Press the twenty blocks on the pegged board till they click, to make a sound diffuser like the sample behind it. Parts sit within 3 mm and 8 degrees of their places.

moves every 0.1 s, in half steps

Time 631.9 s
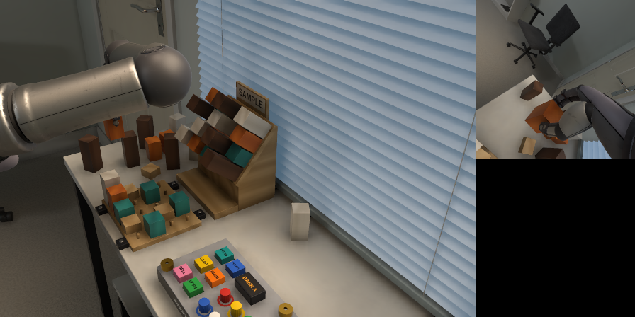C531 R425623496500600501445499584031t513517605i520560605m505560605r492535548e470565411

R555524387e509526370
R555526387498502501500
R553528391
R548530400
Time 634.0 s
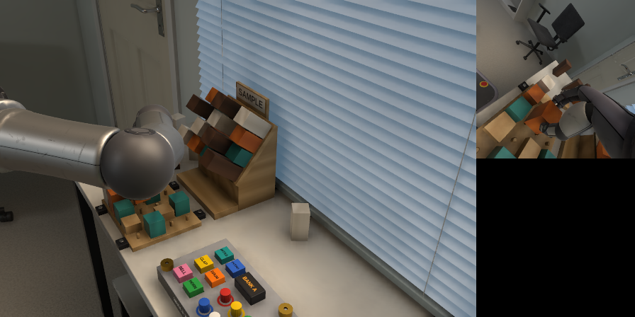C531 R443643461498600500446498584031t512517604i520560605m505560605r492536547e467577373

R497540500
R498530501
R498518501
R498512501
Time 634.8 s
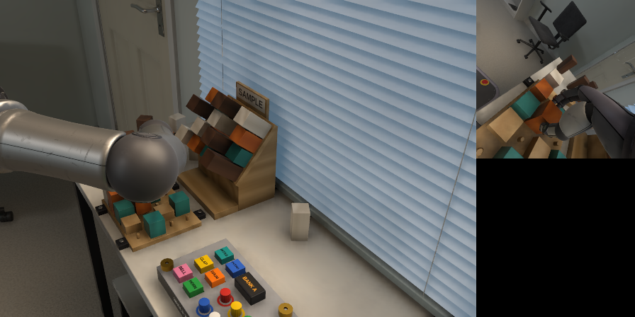C531 R443650461498600501446498584031t512517604i520560605m505560605r492536547e468580375

R498504501
hold
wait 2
R498504501t503526492i499488497m500487496r500500501
R498510501t504535486i498483495m499482493
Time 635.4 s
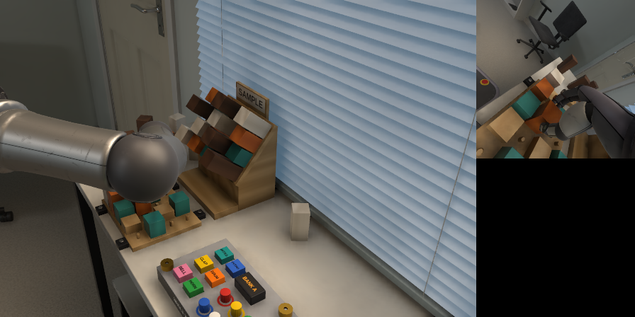C531 R443651461498600501446498584031t512517604i520560605m505560605r492536547e468580375

R498518501t504536486
R498520501t504536485i497481494m499480492
R498522501i498481494r500500499
R497522500
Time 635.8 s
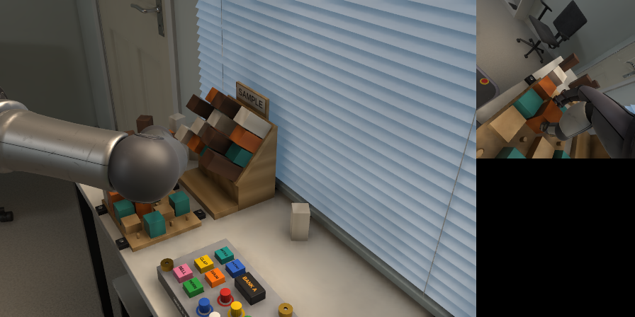C531 R443653462498600501446498584030t512518604i520560605m506560605r492536547e468581376

R499522498
R499518498
R499506498
R499494498
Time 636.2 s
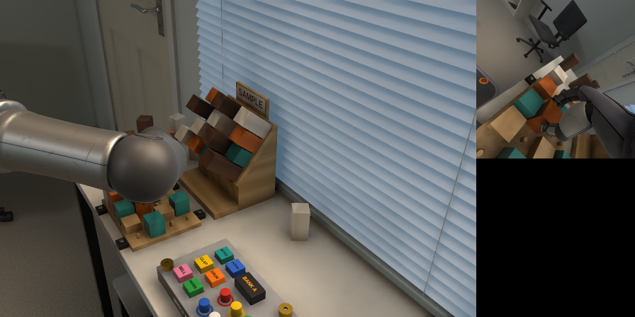C531 R443653462499600501447498585029t512517604i520559605m506559605r492536547e468581376

R499492498
R499492498
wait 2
R497496500t503528491i498486496m499485494
R497498500t501510498i499495499m500495498
Rt500499500i500501500m500501500
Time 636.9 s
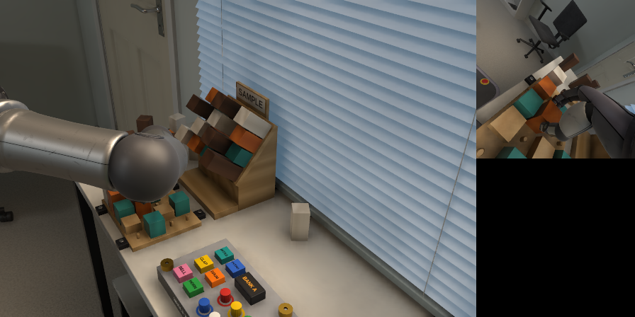C531 R443653461498600501447498585030t512517604i520560605m506560606r492536547e468581375

R497496500t500498500i500502500m500502500
R498482501t500497500i500503500m500503500
R498464504t500496500i500504500m500503500e496494495
R498442514500498497500t500494500i500507500m500506500r500499504e499488498
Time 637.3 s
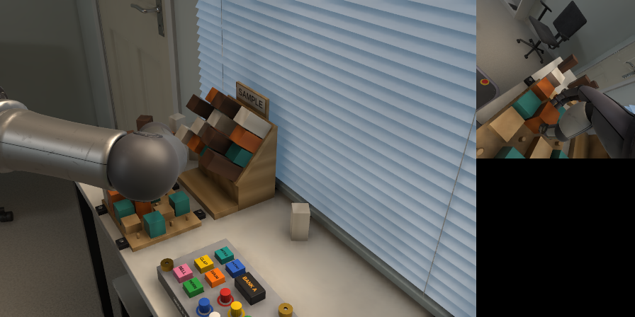C531 R443650462498600501446498584037t512514604i520564605m506564606r492536547e468580375

R497436528502494496500t500496500i500505500m499504500r500498505e504480512
R495456561504486492500i500502500r500498506e518484555
R494486592508478488500t501500500r500499505
R493512613509474485500r500500504
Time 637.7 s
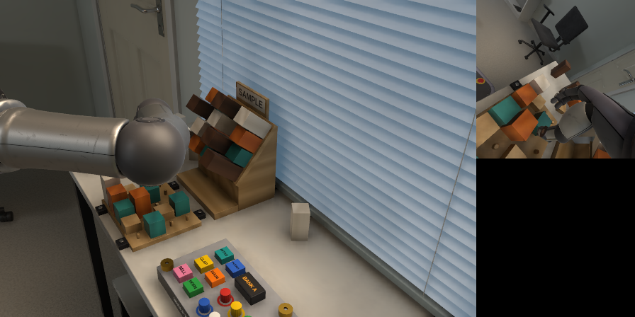C531 R442642471503600503440499580045t512510604i520568605m505568606r492534553e471577383

R493524619512474486500
R491532617512474486500
R492536612513474487500
R494540602513478487500e491542597
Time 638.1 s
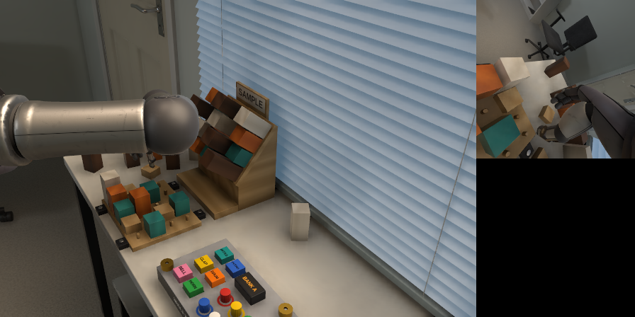C531 R441647492510599511428500569045t513510604i520568605m505568606r492534555e472580405

R495542586511482488500
R496542562509486492500
R496540539506490495500
R498530520
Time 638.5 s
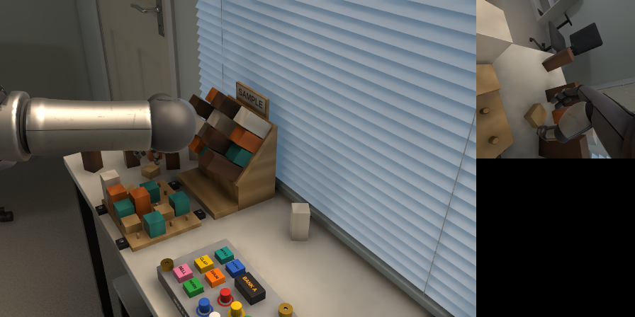C531 R441654504513598517421500562045t513510604i520568605m505568606r492534555e470587417

R498520507
R498510501
R500506500
R500502500
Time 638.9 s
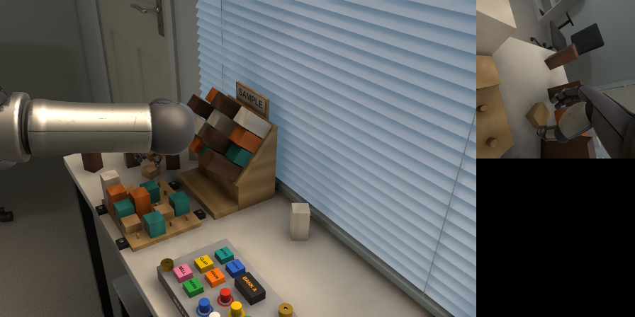C531 R440658506513597518421500561045t513510604i520568605m505568606r492534555e469589418

hold
hold
R497510503
R497522505
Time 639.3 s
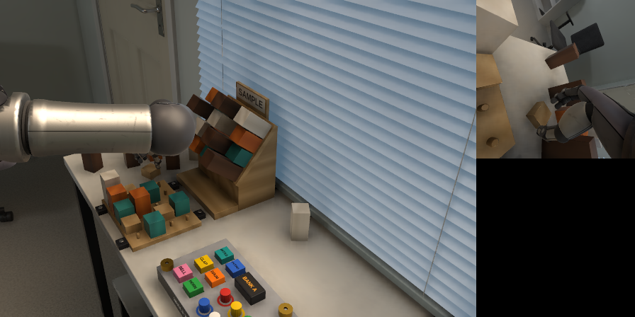C531 R441659506514597518421500561045t513510604i520568605m505568606r492534555e469589418

R495530504500498500500
R497530503t500505500i500496500m500495500
R497524500i500495500m500494500
R499516498t500505500i500495500
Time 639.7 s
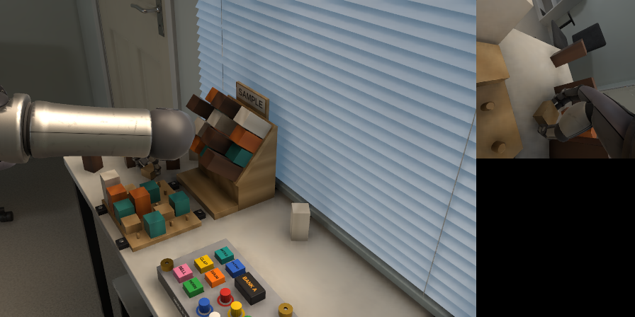C531 R440664506513597518420500560037t513514604i520564605m505563606r492534555e468592420

Rt500504500i500495500m500494500
Rt500504500i500495500m500494500
Rt500499500i500495500m500499499
Rt500503500i499499500m500498499
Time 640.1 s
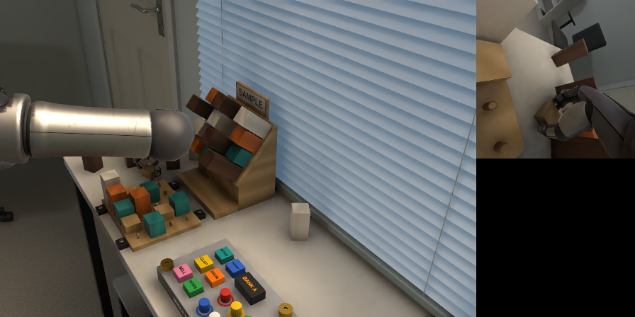C531 R440664506513597518420500560033t513514605i520561606m505560606r492534555e468592420

Rt501510498i499497499m500496498r500500498
R498498501t501517497i499495499m500493498
R500482500t501517497i499494499m500492498r500500497
R502462496500502500500i499492498m500491497e508480488
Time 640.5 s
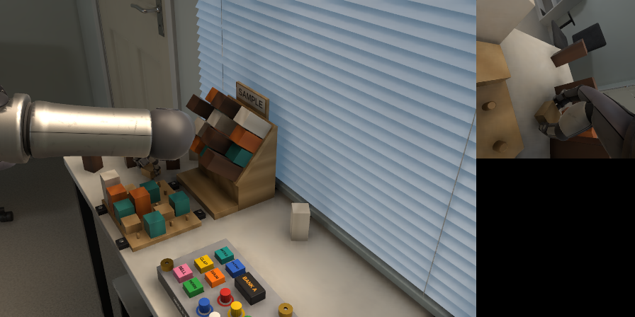C531 R440664506513597518420500560031t513517604i520561605m505560605r492534553e468592420

R509438480500508500500r500500498e515464470
R517426461500516500500r500500498e519450447
R532430431502526499500r500500498e521438417
R541446411500534500500e516442395
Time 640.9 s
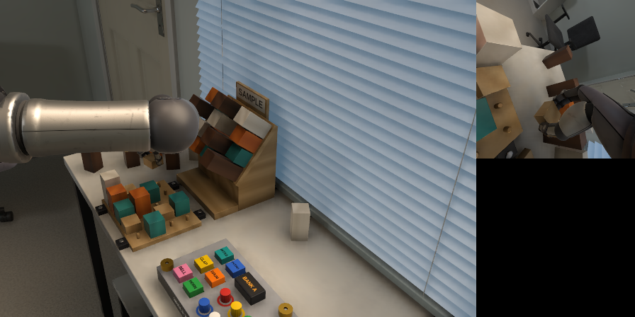C531 R445651498516597517428500569031t513516605i520560605m506560605r492534550e472584411

R543466404500538500500t501517496m499492498r500500498e508462386
R541476411500536500500
R532490428500528500500
R524496447500520500500r500501498
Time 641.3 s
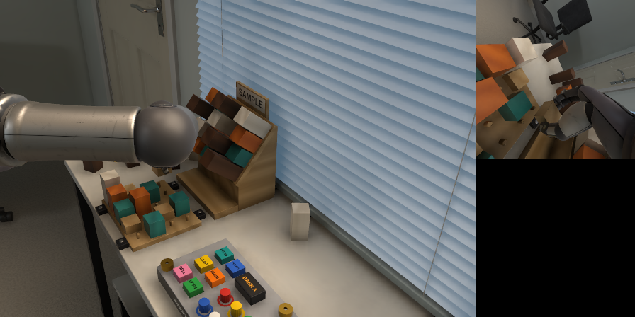C531 R453647482519597514443499582031t513517604i519560605m505560605r492534549e472578392

R513506469500512500500
R507510487
R500510497
Rr500501499
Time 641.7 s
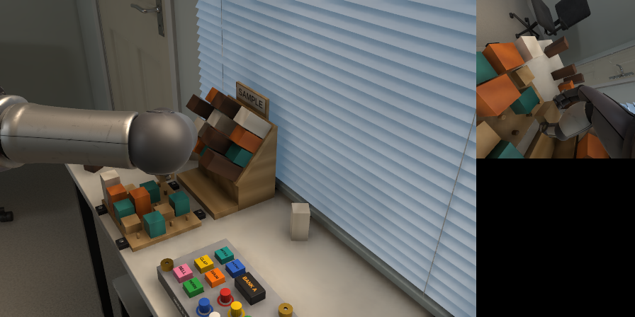C531 R454649480519597513447499585031t513517604i519560605m505560605r492535547e472578388

hold
hold
R497504503499498498500
R495512504499496498500
R495526504500496497500
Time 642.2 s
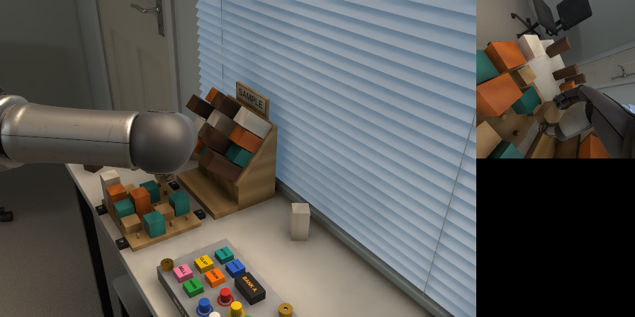C531 R454650480520597513445500584031t513517604i519560605m505560605r492536546e472578388

R495536504
R498538501
R498532501
R498522501
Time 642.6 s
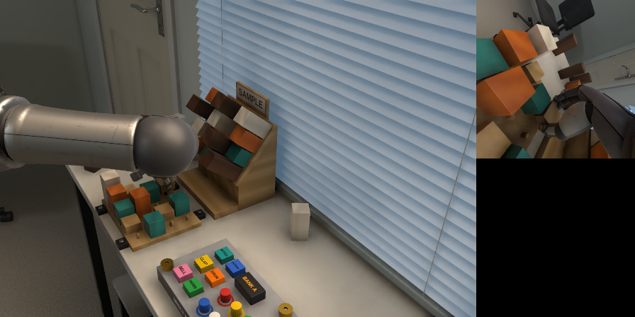C531 R454656480520597514445500583031t513517604i519560605m505560605r492536546e472581390

R498512501
R498508501
R498506501
R498506501t500516497i500492499
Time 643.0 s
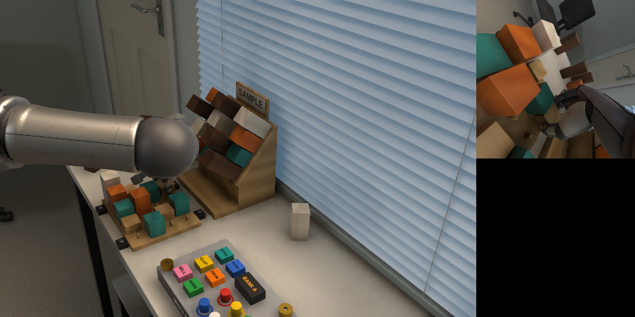C531 R454659480520597514445500583031t513517604i519560605m505560605r492536546e472582391

R498506501
R497506500
hold
hold
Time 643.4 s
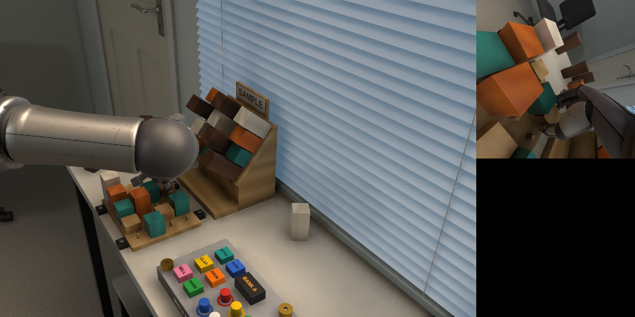C531 R454660480520597514445500583031t512516605i520560606m505560605r492536546e472583391

hold
R498504501t501520495i499491498m500490497r500500501
R498510501t503531489i498485496m500484494
R498516501t504536486i498483495m500482493
R501520502t504537485i498481494m499480492e500514503
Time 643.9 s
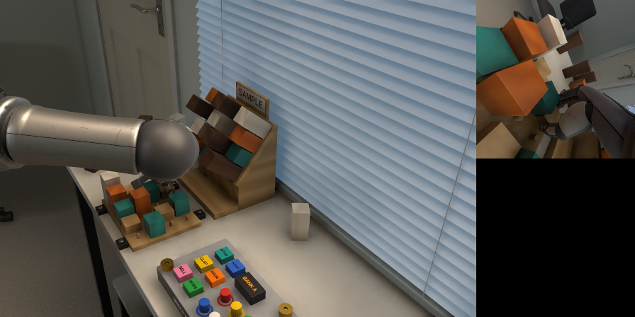C531 R454661480520597514445500583030t512517604i520560605m506560605r492536547e472583392

R501520502e500514503
R501524502e499516506
Rm500481493e499512506
hold
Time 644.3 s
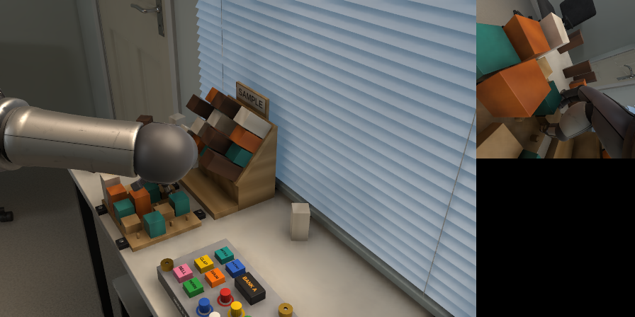C531 R453662480521597515445499583029t511516604i520559605m505559605r492536547e472585392

R503508500
R500496500
R500494500
R500494500
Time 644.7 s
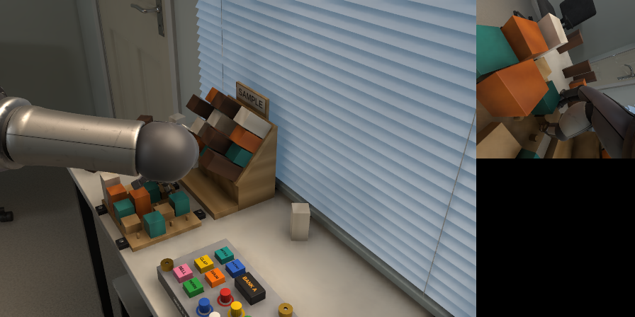C531 R454662480520597514445500583030t512517604i521559605m506559605r492536547e472584392

hold
Rm498480492
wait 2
Rt502520495i498490498m500490497
R500498500t501500500i501500500m501500500
Rt500499500i500501500m501501500
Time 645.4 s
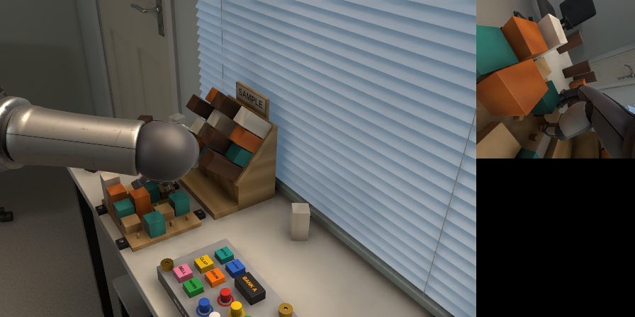C531 R454661480520597514445499583032t513515605i521560606m506561606r492536547e472584392

R498496501t500498500i500503500m500502500
R497482500t500497500i500503500m500503500
R497460500t500493499i500507499m500507499r500499502
R497432500t500495500i499505500r500499504
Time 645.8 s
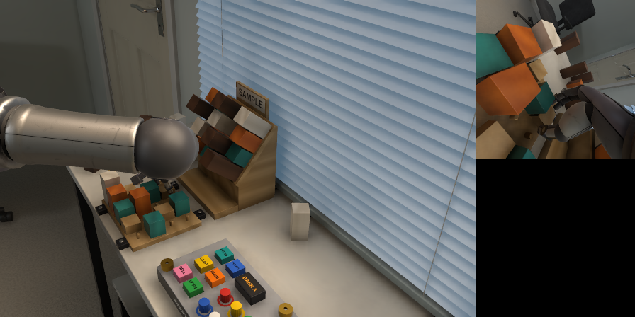C531 R454657480520597514445500583042t512511604i521566605m506566606r492535548e472582391

R498408501t500498500i499503500m499503500r500498505
R498388501t500501500m499500500r500499505e494454474
R498376501t500502500r500499504e492454473
R497370500r500500503e490454475
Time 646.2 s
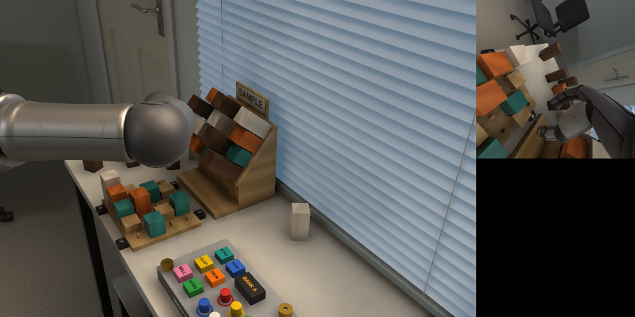C531 R454637480520597514445500584044t512511604i520567605m505567605r492534554e471574386

R496368501e489452480
R497366503e489452486
R498368504e488450492
R499368508498500501500e490454500
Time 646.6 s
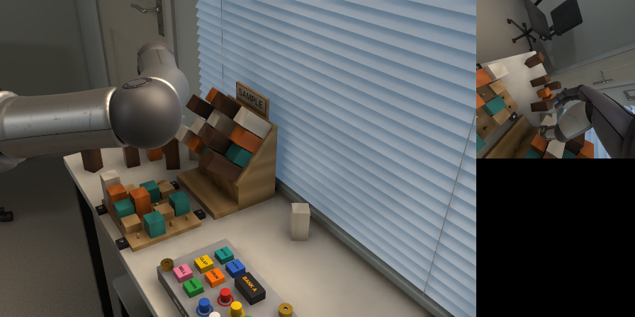C531 R454613480520597514445500584043t512511604i520567605m505567605r492534555e469565383

R498372517t500497500i500503500m500503500e493456516
R495386542495498504500
R492406570495498507500
R490432600493496511500t500499500
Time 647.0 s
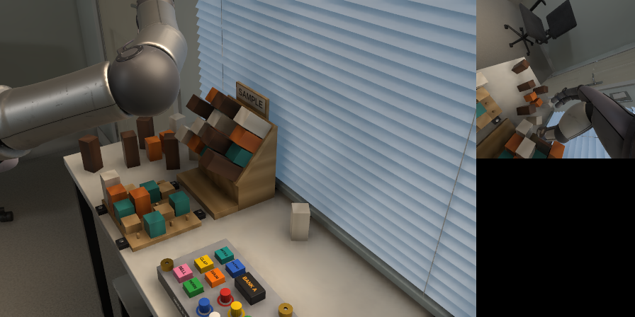C531 R453593488517598511444500583049t512509604i520570605m505570605r492534555e468557390

R491454620492496512500
R491468630492496512500e489490642
R490472631492496512500
R490470631493496513500
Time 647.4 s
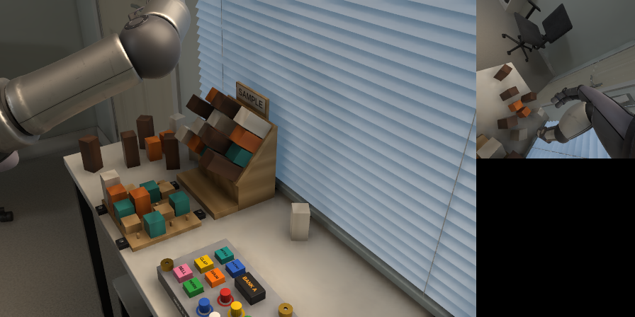C531 R451587511509599506442501581049t512508604i520570605m505570605r492534555e466554415

R491472630493498513500
R492486622493498511500
R492504612495498509500
R494544582495498507500
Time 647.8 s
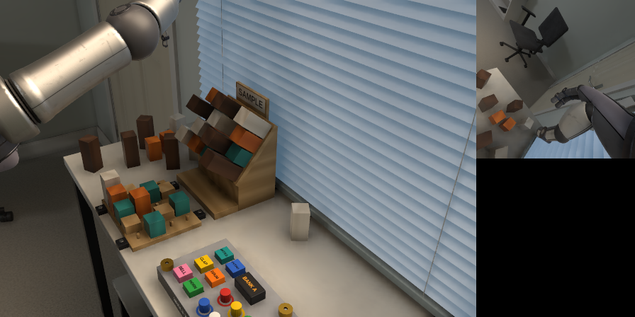C531 R449585530502600501440500580049t512508604i520570605m505570605r492534555e454556441

R496586552498500504500
R499616524e508564517
R502628509
R500630503500500500500
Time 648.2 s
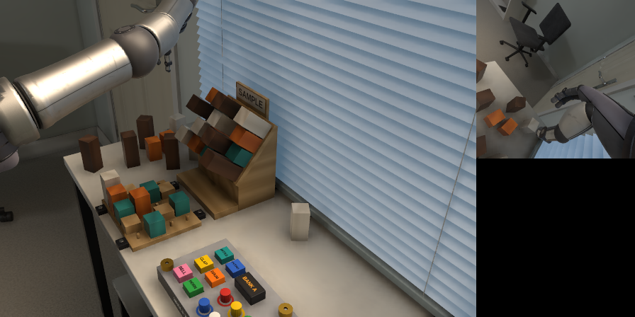C531 R449606537500600500440500580049t512508604i520570605m505570605r492534555e452566448

R500630500
R497630500
R499630498
R499622498
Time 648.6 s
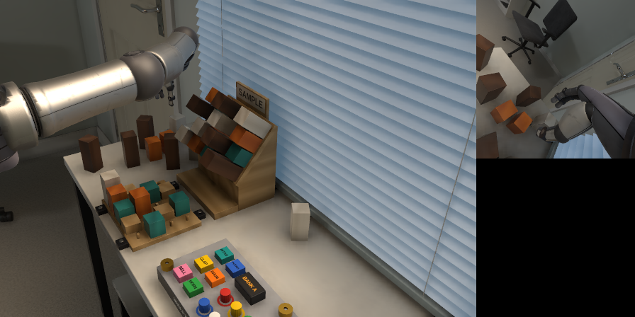C531 R449630537500600500440500580049t512508604i520570605m505570605r492534555e453577448

R497610500
R497588500
R497566500e489544509
R500542500
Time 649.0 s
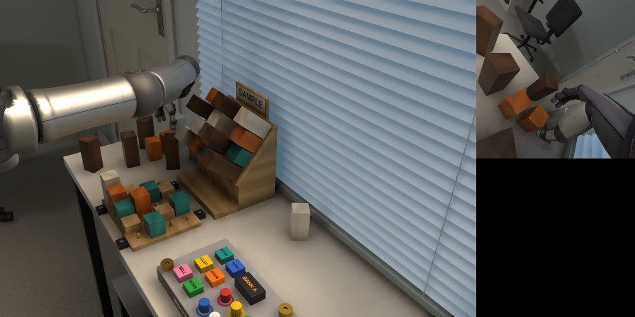C531 R449645537500600499440500580049t512508604i520570605m505570605r492534555e452587449

R498526501
R500514500
R497508500
hold
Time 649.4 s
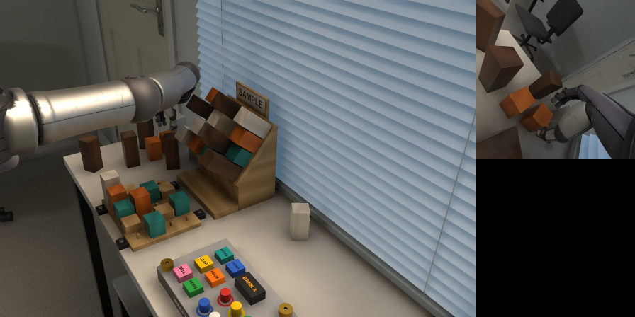C531 R449649537500600500440500580049t512508604i520570605m505570605r492534555e450589450

R499500498
hold
hold
R497480500500502500500
R496460501500506500500
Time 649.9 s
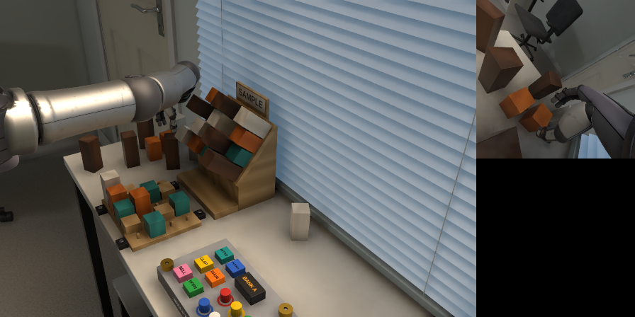C531 R449647537500600500440500580049t512508604i520570605m505570605r492534555e451589450

R488444504500516500500
R481440508500526500500
R473450508500534500500
R469464509500540500500e511450488
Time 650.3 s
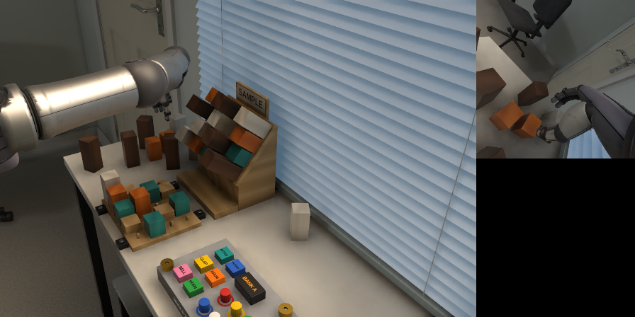C531 R446638539500600499454500589049t512508604i520570605m505570605r492534555e454580447

R468480511500542500500
R469490512500544500500
R469498512500544500500
R469502512500546500500
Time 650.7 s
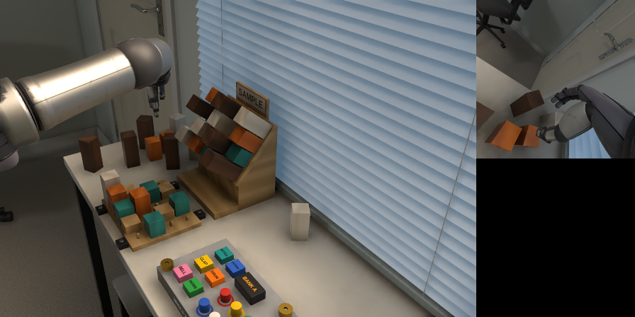C531 R440636541500600499480501598049t512508604i520570605m505570605r492534555e453571448

R466504512500544500500
R468504511501544502500
R472504510500540500500e447452530
R476506509500536500500e448464528
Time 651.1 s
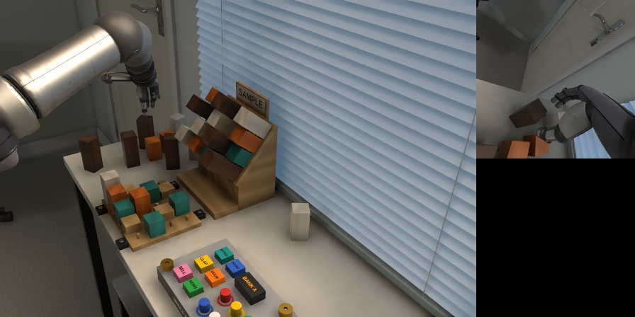C531 R435637543500600500506500600049t512508604i520570605m505570605r492534555e445561453

R481506508500530500500e459478523
R484506505500522500500e470488517
R490508503500514500500e485500510
R493510501500508500500e497508505
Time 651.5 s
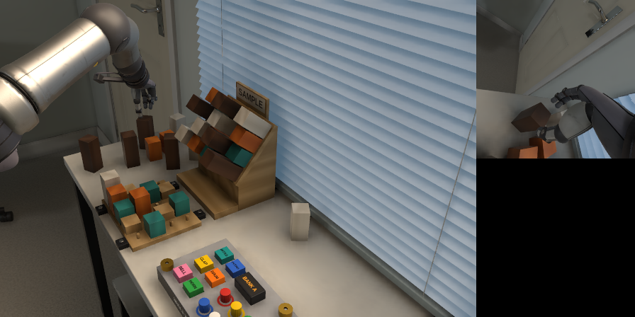C531 R432639544500600500518500598049t512508604i520570605m505570605r492534555e439558456

Re506510501
R500504500
R500502500
hold
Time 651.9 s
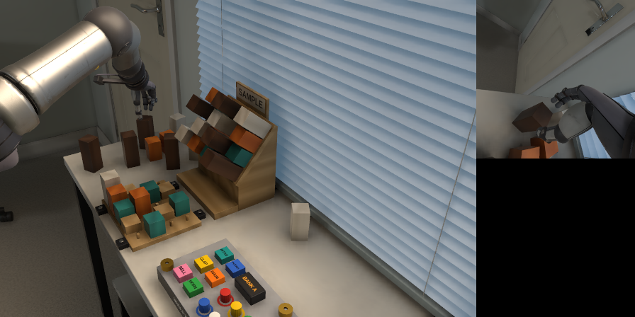C531 R432640544500600500520500598049t512508604i520570605m505570605r492534555e439560456

hold
R498508501e506514501
R497518503503498500500e508522501
R497526503e511530501
R498530501e508528501
